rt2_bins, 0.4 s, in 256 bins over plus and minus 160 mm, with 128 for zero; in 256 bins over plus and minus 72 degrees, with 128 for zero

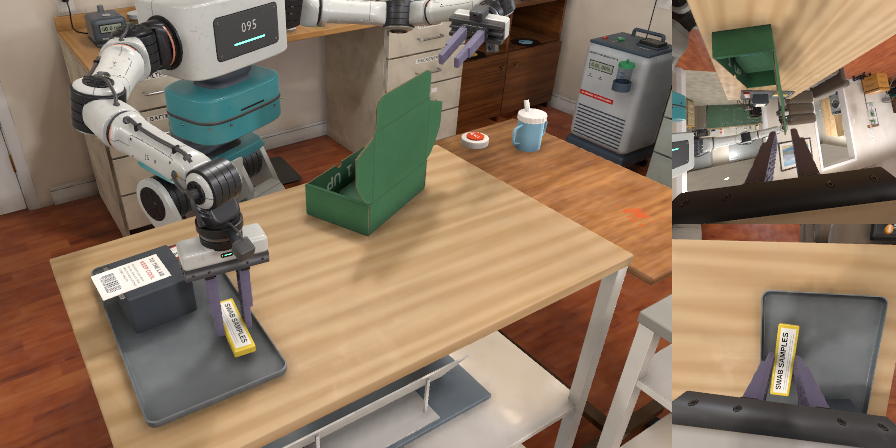R 555 -502 31, 0 -1 -100, -49 -87 0, 34. L 562 193 292, 2 -96 -28, 100 3 -3, 26. Base. Camera 1142 -991 695, -51 67 -54, 80 60 -1

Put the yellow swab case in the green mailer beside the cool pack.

0 114 174 168 128 128 141 192 128 128 128 128 128 128 204 128 128 128
